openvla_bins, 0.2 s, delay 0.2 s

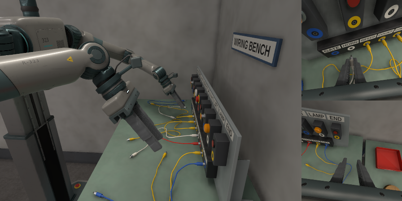R 15 107 486, 59 76 25, -11 39 -92, 34. L 207 32 1207, 59 79 15, -28 38 -88, 13. Base. Camera 607, -3 -92 -38

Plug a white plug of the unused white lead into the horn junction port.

128 128 128 128 128 128 68 136 133 128 128 127 127 1 128 128 128
